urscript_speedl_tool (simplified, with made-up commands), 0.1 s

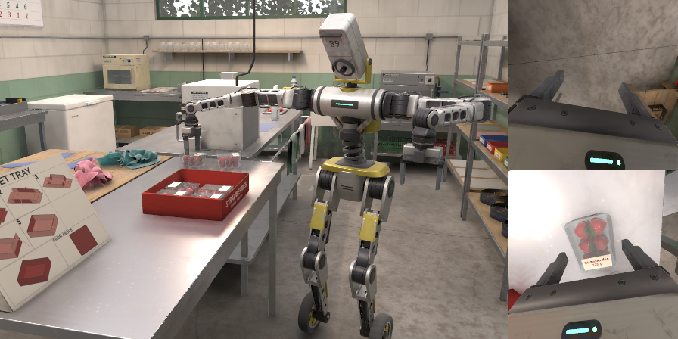R -305 509 2253, 0 100 0, 35 0 94, 100. L 529 434 1438, 0 100 0, 83 0 -55, 101. Base. Camera 586, 0 26 97, 100 0 0

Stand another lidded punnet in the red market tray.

right: speedl(in_tool([-0.001, 0.000, 0.067, 0.00, 0.00, 0.00]), a=5)
right: rq_move(27)
left: speedl(in_tool([0.000, 0.000, 0.000, 0.00, 0.00, 0.00]), a=5)
left: rq_move(22)
set_base([0.000, 0.000, 0.00])
